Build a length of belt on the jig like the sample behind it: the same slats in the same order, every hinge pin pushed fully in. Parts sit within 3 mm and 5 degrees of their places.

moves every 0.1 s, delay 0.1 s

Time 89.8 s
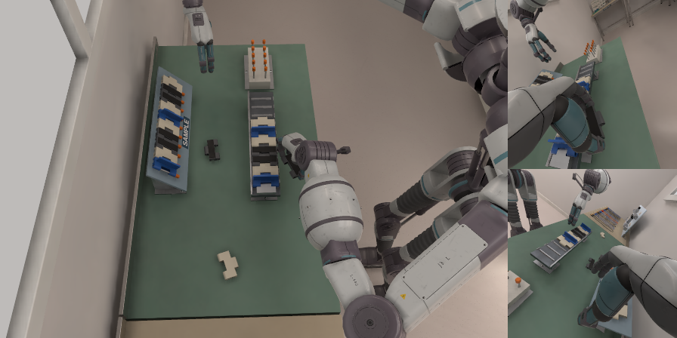C558 R464765530501600501516501401094t521500653i530615655m506615655e563690555 L536789438499600502547502412076t521490653i530394655m505394654e567731299

L487481531501480502500
L487486532501480501500
L486490534500481502500
L486495536500481502500e483514548
L486499537500480502500e484514551
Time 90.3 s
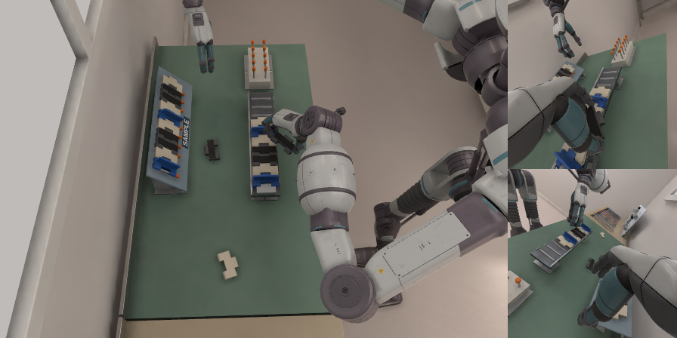C558 R464765530500600501516501401094t521500653i530615655m506615655e563690555 L529781454496600502575504434076t521490653i530394655m505394654e558738318

L485501537501480502500e487514553
L485501537501480502500e489513554
L485500537500480501500e491510556
L486501537500480501500e493509557
L486503537500480502500e496508557
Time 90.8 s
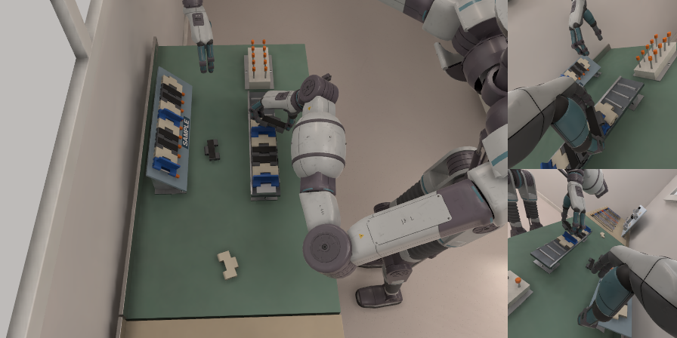C558 R464765530500600501516501401094t521500653i530615655m506615655e563690555 L521781473494600502593506465076t521490653i530394655m505394654e551744345

L486505536500481502500e499508556
L486508533500482502500e501507553
L488511529500483502500e504507547
L492515521500487501500e504506535
L494515514500491501500e501498522
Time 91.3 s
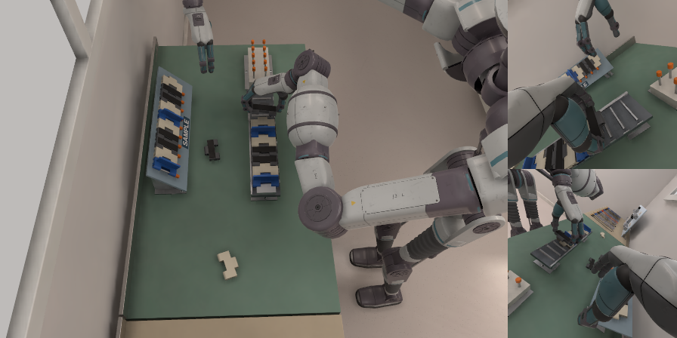C558 R464766530501600501516501401094t521500653i530615655m506615655e563690555 L514785490492600501600508497076t521490653i530394655m505394654e550748372

L497513505500495501500e497492510
L498508501500498501500e495490503
Le497494500
hold
hold
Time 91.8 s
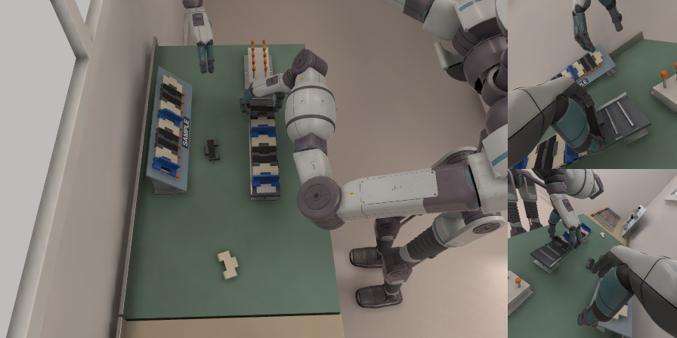C558 R464766530501600501516501401094t521500653i530615655m506615655e563690555 L512789492491600500600509504076t521490653i530394655m505394654e549746378

hold
hold
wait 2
L503502499
L505503498500499500500
L504504498
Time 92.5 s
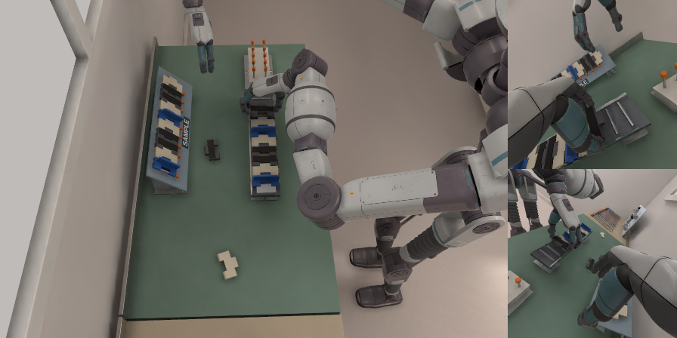C558 R464765530500600501516501401094t521500653i530615655m506615655e563690555 L513789492491600500600509504076t521490653i530394655m505394654e549746378

L501503500
L500504500
L499504500
L498504500
L497504500
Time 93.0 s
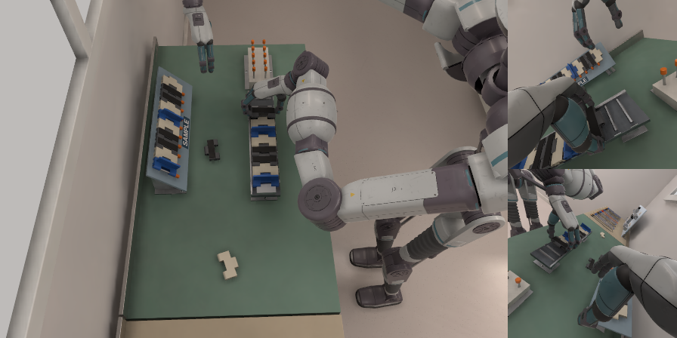C558 R464765530501600501516501401094t521500653i530615655m506615655e563690555 L513791491491600500599509504076t521490653i530394655m505394654e550747377

L499504500
L500504500
L501504500
L501504500
hold
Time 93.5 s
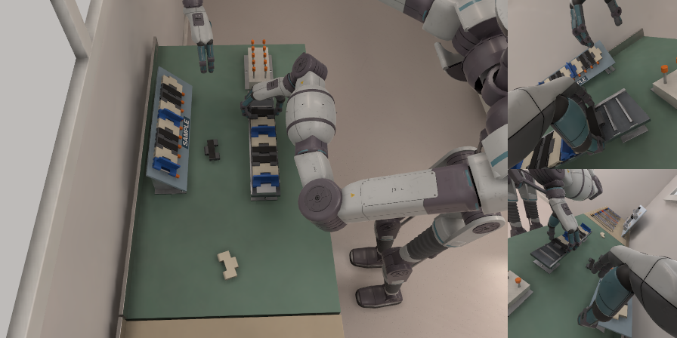C558 R464765530501600501516501401094t521500653i530615655m506615655e563690555 L513793492491600500600509505076t521490653i530394655m505394654e551748378

L500501500
hold
hold
hold
R500502496 Lt501488500i499508500m500504500
R501505490 L500500500t500501500i500501500m500501500
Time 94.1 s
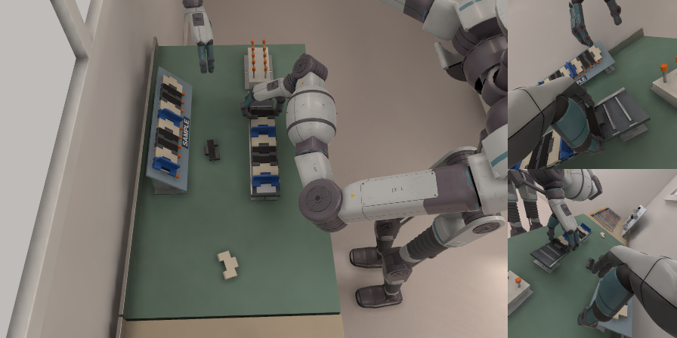C558 R464766530501600501516501401094t521500653i530615655m506615655e563690555 L513794491491600500599509504076t521490653i530394655m505393654e551748377

R501510480 Li500499500m500499500
R502514471 L500499500
R503519461e499504499 L500496500t501500500i500499500m500499500
R503521455e497503496 L500492499t500501500i500499500m500499500
R504523452e495505494 L499485495500501500500t500505500i500495500m500495500
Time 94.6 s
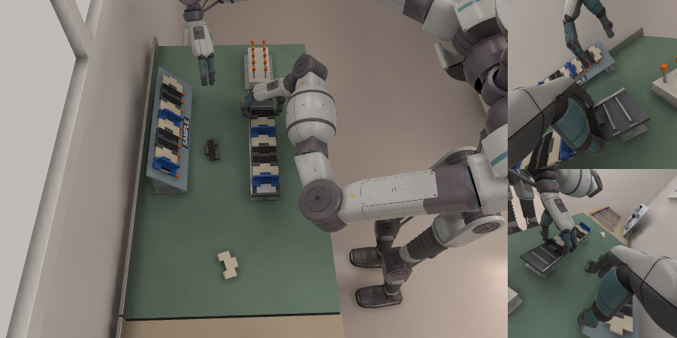C558 R465771520501600501516501401094t521500653i530615655m506615655e563692555 L513794491491600500600509504080t521493653i530392655m505392654e551748377

R504522452e494507492 L497479488500503500500t500509500i500492500m500492500e493487484
R504524451e493509491 L495478476500507500500t500506500i500494500m500494500e491485470
R504524451e491510489 L492479466500510500500e492486456
R504524451e490510487 L491484455500512499500e496488443
R504523452e489510485 L489489448499514498500t500499500e500487435
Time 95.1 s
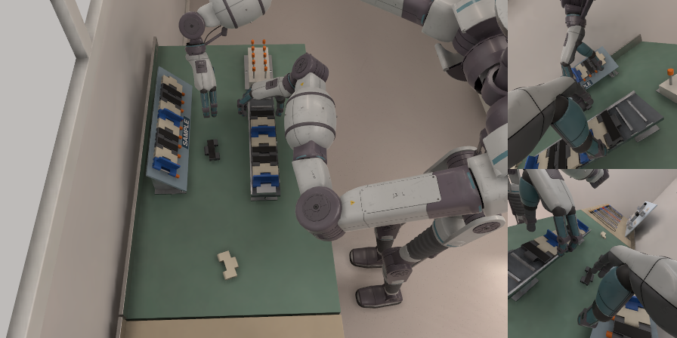C558 R467782496501600501516501401094t521500653i530615655m506615655e559696550 L512785485490600500600510498095t521500653i530385655m505385654e547743366

R504523454e489510484 L488495444499515498500e505487430
R504523457e489511484 L488500443499515498500e510488429
R503521466e491510486 L488501443500515498500e514487430
R502518475 L487500443500516498500e518485432
R501513485 L487501443500516499500e521483435
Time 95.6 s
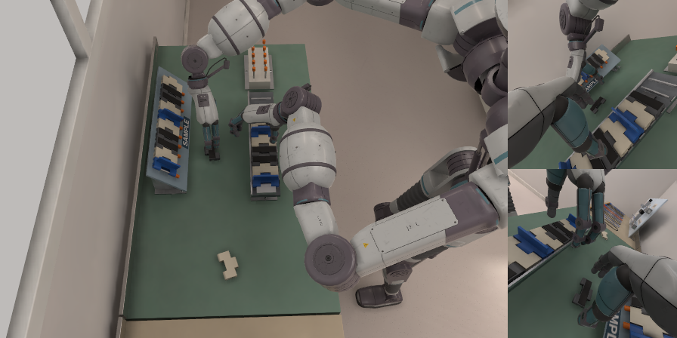C558 R469796470501600501516501401094t521500653i530615655m506615655e553701541 L506781455493600501595507470094t521499653i530385655m505385654e551736331

R501508492 L488501443499515499500e524482439
L488501442499515498500e525480443
L488500443500515498500e526479447
L488502443500515498500e527479451
L487502443499515498500e527478457
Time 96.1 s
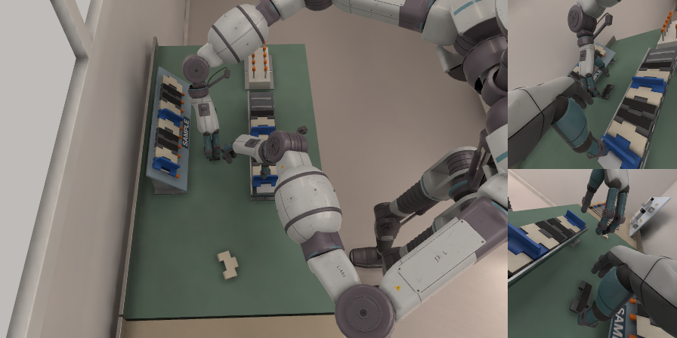C558 R470799466500600501516501401094t521500653i530615655m506615655e552703539 L500781426495600502583505444094t521499653i530385655m505385654e563726301

R499499500 L486502442499515499500e526478462
L487504443500515498500e525481467
L489510444500515498500e523486472
L488512446499515499500
L488519448499515499500
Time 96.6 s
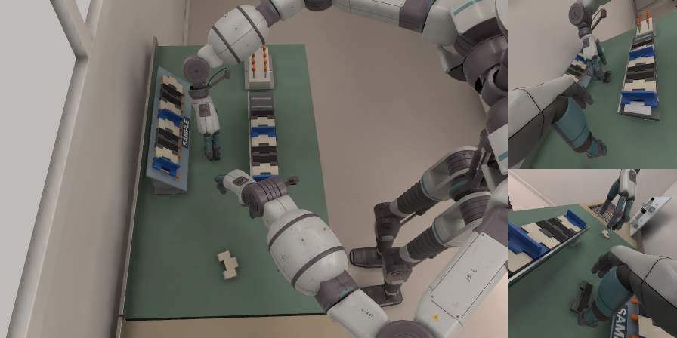C558 R470800466501600501516501401094t521500653i530615655m506615655e552703539 L495783399497600502567503426094t521499653i530385655m505385654e576716282

L489524449499515498500
L489526450499515498500
L489525454499514499500
L492524462499512499500
L494520471499509499500e502507501
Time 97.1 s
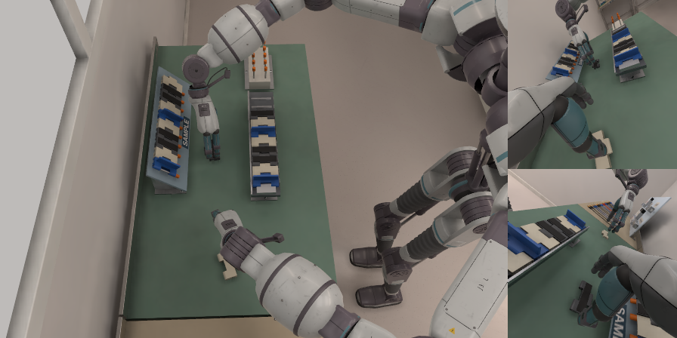C558 R470799466500600501516501401094t521500653i530615655m506615655e552703539 L489795370499600501542502409094t521499653i530385655m505385654e584718276

L496515483499506500500e500503502
L498509492
L500505497
hold
hold
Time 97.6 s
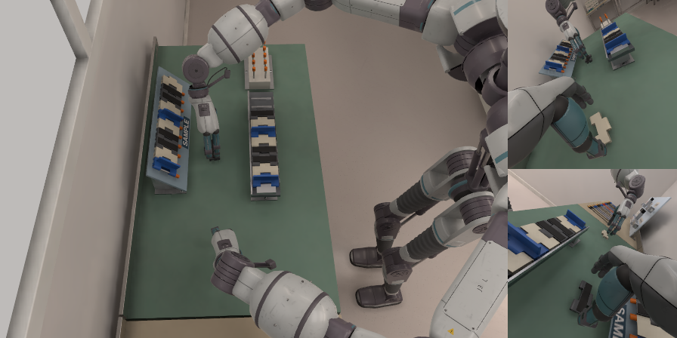C558 R470800466500600501516501401094t521500653i530615655m506615655e552703539 L487801361500600501534501406094t521499653i530385655m505385654e584721277

hold
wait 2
R500504500
R500508500
R500516501
R500521501t500502500i500499500m500499500
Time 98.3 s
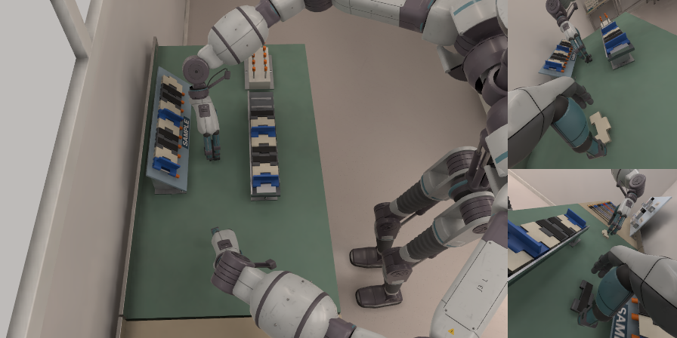C558 R470801466500600501516501401094t521500653i530615655m506615655e551704538 L487801361500600501534501406094t521499653i530385655m505385654e584721277

R501524500t500505500i500495500m500495500
R500521500t500508500i500492500m500492500
R500514500t500510500i500490500m500489500e499506497
R500508500t500504500i500498500m500499500e499502499
R500503501t500515500i500492500m500497499
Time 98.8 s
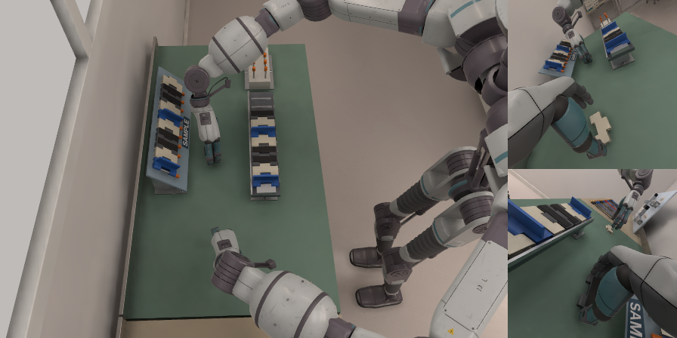C558 R470811466501600500516500401080t522507653i530608655m506608655e551710536 L487801361500600501534501406094t521499653i530385655m505385654e584721277

R500503501t501529498i499483500m500493499
Rt502538495i499476498m500489498
R500502500500500500500t503536495m500488498
Rt503538494i500473497m500485498
Rt503536494i500474497
Rt503534495i500476498m501486499
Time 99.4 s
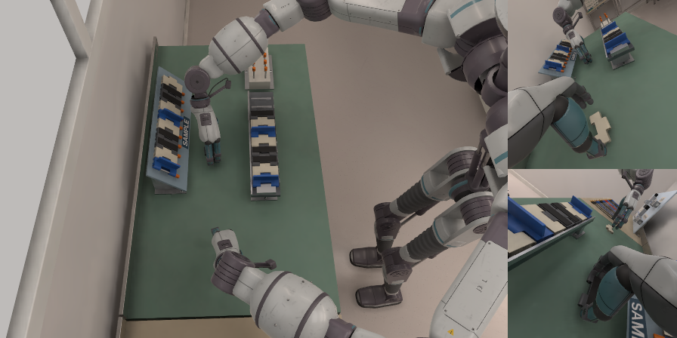C558 R470812466500600500516500401075t521511653i530606655m506607654e551711536 L488802361500600501534501406094t521499653i530385655m505385654e584721277

R500502501t502533496i499477498m500487499
Rt502529497i499480499m500489499
R500500501t502527497i499482499m500490499
R500496501t502525498i500483499
R501490502500502500500t501524498i500484499m501491499
R503484503500504500500t501523498
R506480505499508501500t501526498i500483499e510483519
R509479507499512501500t501527497i500482499m500490499
